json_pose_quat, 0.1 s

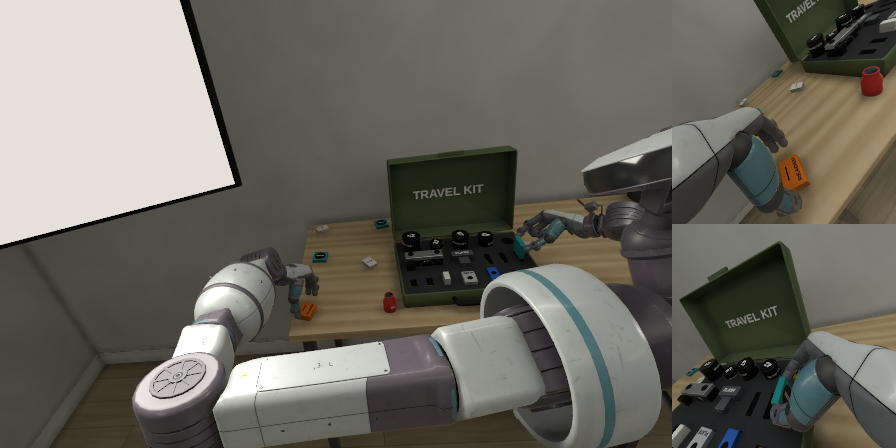R 640 -144 906, 15 78 -61, 98 -18 1, 28, tips 21 25 153, 22 91 155, 9 56 79. L 633 551 853, 1 0 -100, -87 49 -1, 78, tips 21 -8 153, 34 -107 154, 9 -107 155. Base. Camera -223 477 1601, 86 -6 -51, -15 -98 -14
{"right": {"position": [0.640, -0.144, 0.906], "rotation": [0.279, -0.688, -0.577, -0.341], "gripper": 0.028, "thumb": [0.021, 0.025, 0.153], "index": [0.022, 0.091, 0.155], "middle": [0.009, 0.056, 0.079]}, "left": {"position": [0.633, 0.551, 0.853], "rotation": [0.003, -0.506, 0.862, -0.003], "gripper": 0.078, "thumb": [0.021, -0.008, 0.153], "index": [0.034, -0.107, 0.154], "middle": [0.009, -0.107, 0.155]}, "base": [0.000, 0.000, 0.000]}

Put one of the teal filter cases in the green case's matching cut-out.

{"right": {"position": [0.640, -0.144, 0.898], "rotation": [0.273, -0.692, -0.576, -0.339], "gripper": 0.013, "thumb": [0.023, 0.044, 0.149], "index": [0.025, 0.071, 0.151], "middle": [0.009, 0.055, 0.079]}, "left": {"position": [0.634, 0.550, 0.853]}}
